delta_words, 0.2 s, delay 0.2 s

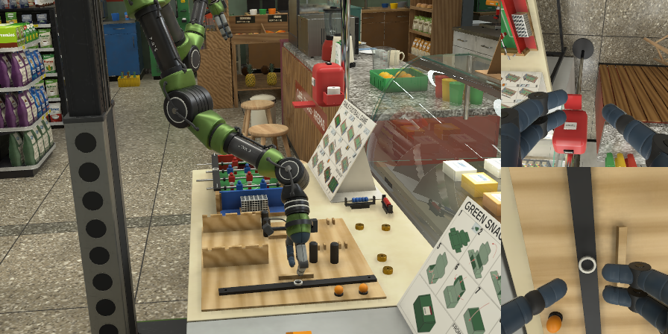R 92 708 1357, -1 100 0, -11 0 99, 31, tips 0 -25 130, 12 24 131, -12 23 131. L -104 255 2586, 35 94 0, -2 1 100, 35, tips 0 27 145, 12 -26 147, -12 -26 146. Base. Camera 1559, -1 31 95, 100 4 0

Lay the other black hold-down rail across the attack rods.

R down 9 away 1 tipaway 0 open 1t500500500i500500501m500500500 Lt500500500i500500500m500499500 B500500500
